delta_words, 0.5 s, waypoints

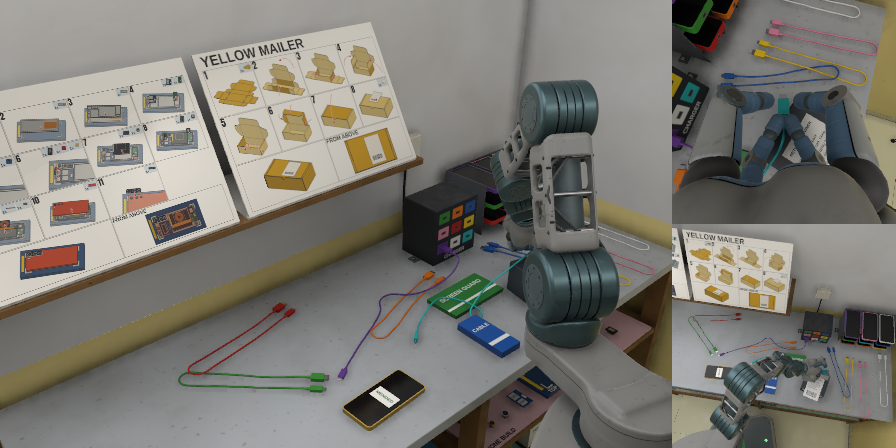R 443 748 1301, 36 74 56, 31 47 -82, 23, tips 0 -30 158, 30 0 157, 0 12 157, -12 0 157. Base. Camera 854, -1 47 88, 100 1 0

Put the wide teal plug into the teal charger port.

R left 14 away 43 ccw 32 close 15t500500500i499500500m500482490r518500489 B500500500
